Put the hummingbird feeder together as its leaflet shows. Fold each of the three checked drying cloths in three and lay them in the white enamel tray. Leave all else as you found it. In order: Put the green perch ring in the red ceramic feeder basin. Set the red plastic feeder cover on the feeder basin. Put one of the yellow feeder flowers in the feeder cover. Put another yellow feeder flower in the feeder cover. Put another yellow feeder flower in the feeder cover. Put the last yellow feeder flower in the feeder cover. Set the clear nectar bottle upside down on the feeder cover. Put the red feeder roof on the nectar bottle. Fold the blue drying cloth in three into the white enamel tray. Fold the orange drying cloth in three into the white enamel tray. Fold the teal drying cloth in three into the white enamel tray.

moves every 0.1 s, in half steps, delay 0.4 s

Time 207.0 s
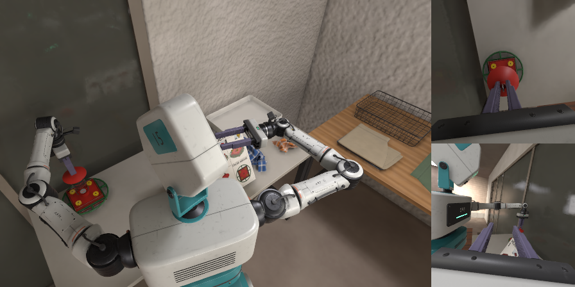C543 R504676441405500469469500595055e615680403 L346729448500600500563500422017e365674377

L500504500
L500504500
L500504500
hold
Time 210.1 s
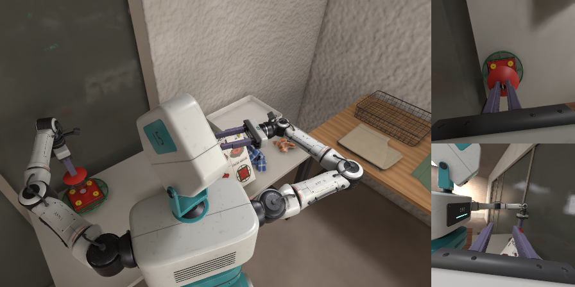C543 R504676441405500468468500595055e615680403 L346730448500600500563500422017e365675377

hold
hold
hold
hold
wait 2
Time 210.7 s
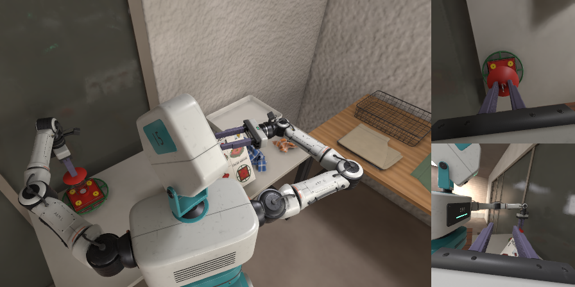C543 R504677441405500468468500595055e615680403 L346730448500600500563500422038e365675377

L500484500
L500466500
L500444500
L503434497
L522446479
L542468460
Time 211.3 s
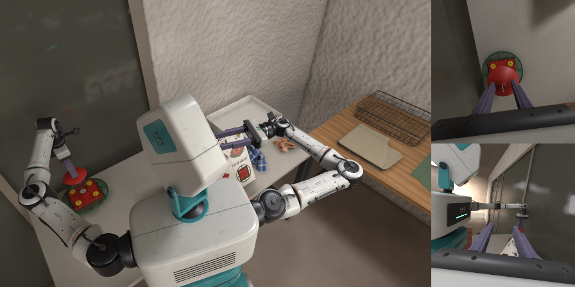C543 R504676441405500469469500595055e615680403 L346729448500600500563500422046e365675377

L549480447
L552480447e472494444
L553478449e478484447
L555480447e483478451
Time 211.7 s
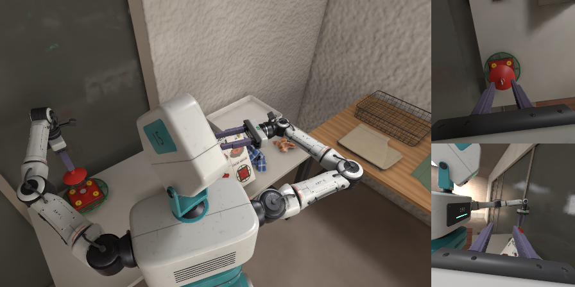C543 R504677441405500469469500595055e615680403 L348717447500600500563500422046e365669376

L556488448e486486457
L558496450e489494462
L561498452e490502469
L562500451e492502473
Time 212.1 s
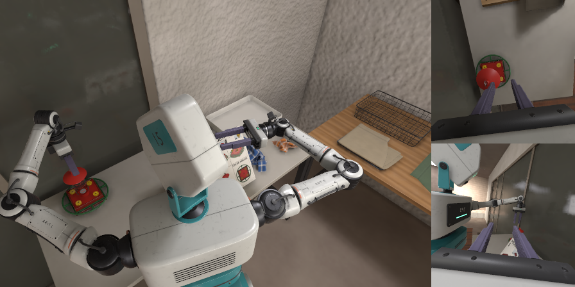C543 R504676441405500468468500595055e615680403 L359712436499600501563501422046e359668364

L562502451
L561502452
L561500452
L559500454
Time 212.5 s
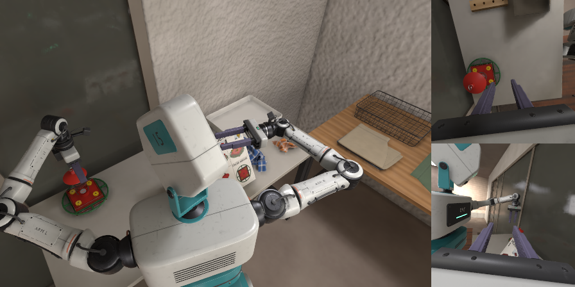C543 R504677441405500468468500595055e615680403 L371710425499600501563501422046e356667355

L550502461
L534502472
L519500485
hold
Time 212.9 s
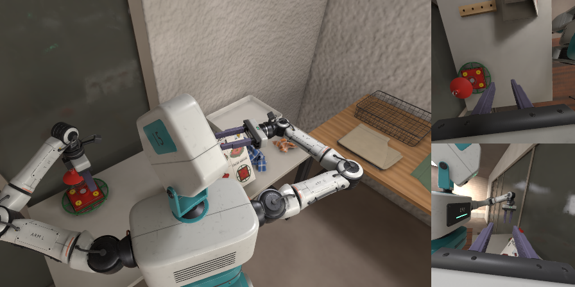C543 R504676441405500468468500595055e615680403 L384710415499600501563501422046e355667349

L500500500499500499500
L500500500
L503496500
L510472498
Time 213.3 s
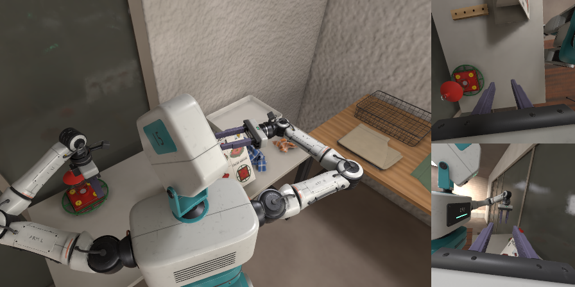C543 R504676441405500468468500595055e615680403 L391710408499600501563501422046e354667347

L518444495e509468511
L523432496e514448508
L521436495e516446504
L513462495e510468501
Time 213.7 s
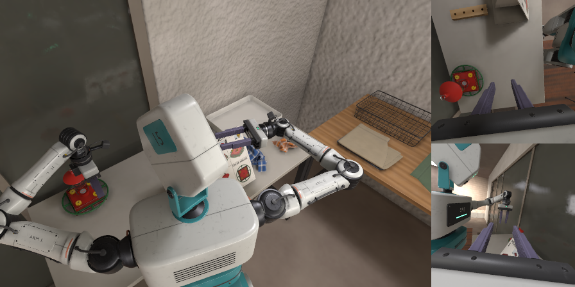C543 R504676441405500468468500595055e615680403 L392710408500600500563500422046e354667348

L504488498e504488501
hold
hold
B500500499
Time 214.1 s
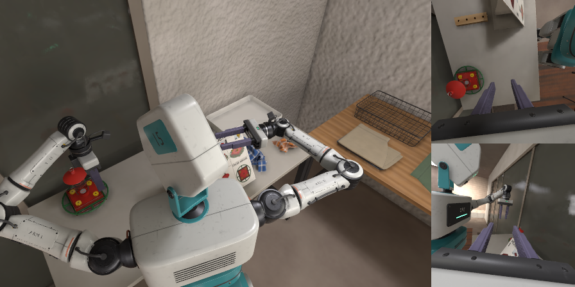C543 R504676441405500468468500595055e615680403 L396697407500600500563500422046e357658349

B498500493
B496500481
B493500467
L503498500 B490500455
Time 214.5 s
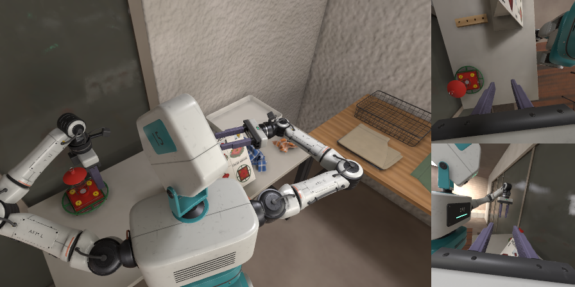C543 R504676441405500468468500595055e615680403 L396695407500600500563500422046e357656349

R503500500 B487501445
L502500501 B485501436
R501500498 B484501430
B483501426
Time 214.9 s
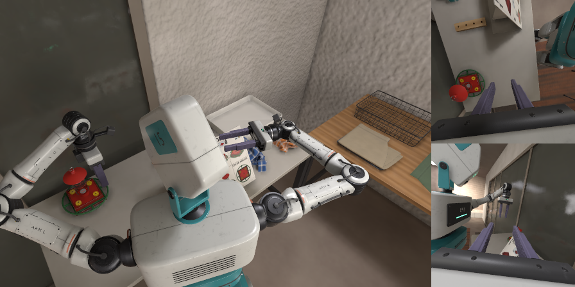C543 R510676438404500474474500596055e618680395 L401695411500600500559500419046e359656355

R501500498 B483501426
B483501428
B484501432
L500500500 B486501438
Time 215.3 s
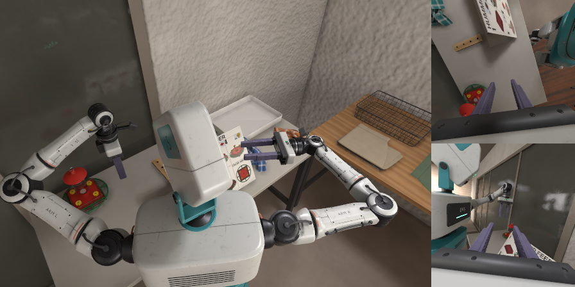C543 R530676427400500492492500600055e628680363 L417695420500600500543500409046e365656374

B489501448
B491501459
B493500471
R498500502 L498500500 B496500484
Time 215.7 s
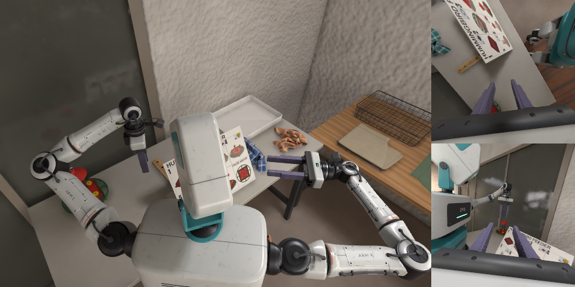C543 R549677409401500514514500599055e631680325 L438695427500600500522500402046e377656393

L496500499 B499500493
R497500504 B501500490
B501500478
L504500501 B500500465
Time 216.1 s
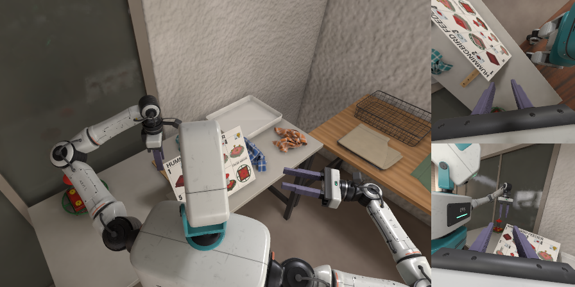C543 R558676396404500527527500596055e629680303 L451695429500600500509500400046e386656404

R504500496 B499500454
B500500445
B500500437
L502500500 B500500431
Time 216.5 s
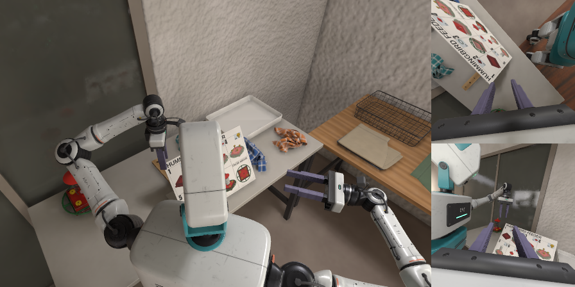C543 R561676394405500531531500595055e628680298 L454695431500600500505500400046e389656407

B500500426
B500500424
R500500500 B500500423
B500500424
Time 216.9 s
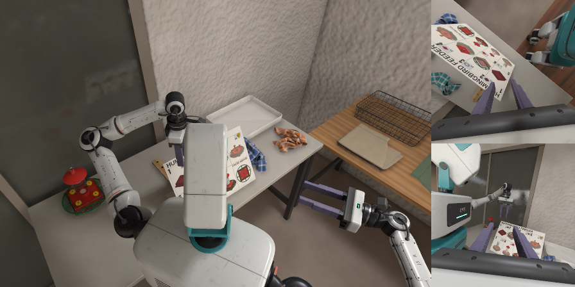C543 R572676381411500546546500589055e622680276 L473695435500600500488500401046e404656423

B500500428
B500500433
B500500440
B500500448
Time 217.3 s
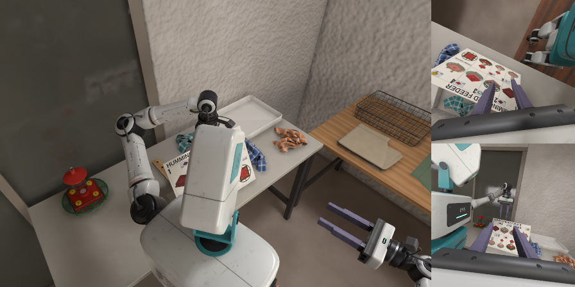C543 R584676361424500565565500576055e608680247 L499695436500600500466500406046e430656440

B500500458
B500500469
L498500501 B500500480
R499500503
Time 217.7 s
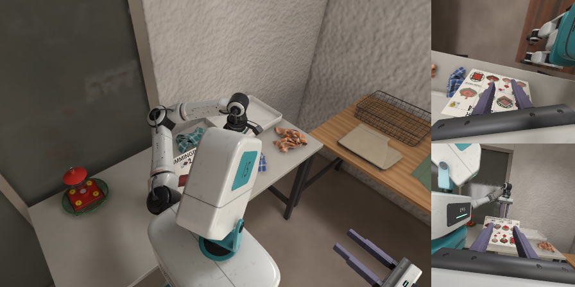C543 R590676341439500579579500561055e590680224 L523695432500600500447500415046e456656450

L498500501 B503500499
B509500501
B517500500
B524500500
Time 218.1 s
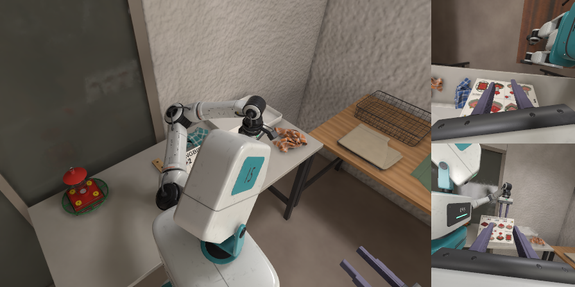C543 R591676331447500585585500553055e580680215 L534695428500600500439500421046e469656453

B530500500
B535500501
B541500501
B547500500
